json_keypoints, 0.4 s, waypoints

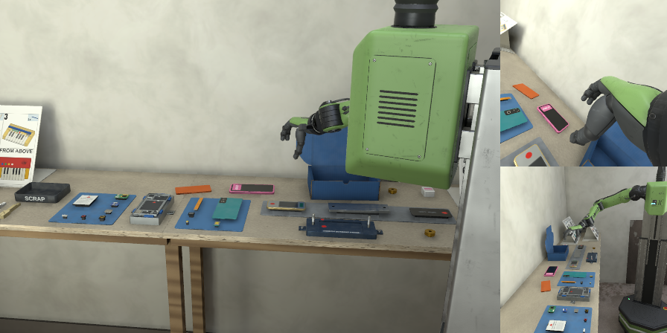R 485 -557 208, 40 -19 -90, 68 -59 43, 71, tips 15 4 124, 24 90 125, 6 90 125, -10 40 66. Base. Camera -100 837 675, 44 -84 -34, -89 -46 0
{"arm": {"points": [436.9, -534.4, 315.4, 453.5, -530.5, 188.2, 515.5, -584.1, 227.0], "thumb": [14.9, 4.2, 124.5], "index": [23.6, 89.6, 125.3], "middle": [5.9, 90.0, 125.3], "ring": [-10.1, 40.0, 66.0]}, "base": [0.0, 0.0, 0.000]}

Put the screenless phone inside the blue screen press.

{"arm": {"points": [440.3, -551.0, 276.1, 448.6, -546.3, 148.1, 494.8, -617.6, 180.8], "thumb": [15.1, 3.8, 124.4], "index": [23.6, 89.8, 125.3], "middle": [6.0, 90.2, 125.3], "ring": [-10.1, 40.0, 66.4]}, "base": [0.4, 0.0, 0.000]}
